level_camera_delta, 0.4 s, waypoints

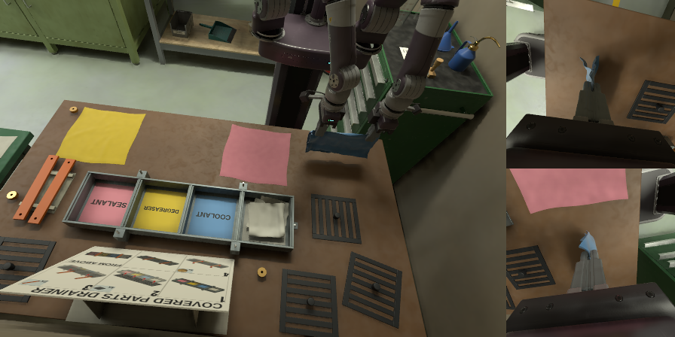R 285 662 575, 0 100 -1, 9 1 100, 3. L 464 664 564, 0 100 0, -9 0 -100, 2. Base. Camera 812, 7 85 53, 100 -8 0

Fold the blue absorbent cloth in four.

R503502532500500500502 L503501532501500500499 B500500500
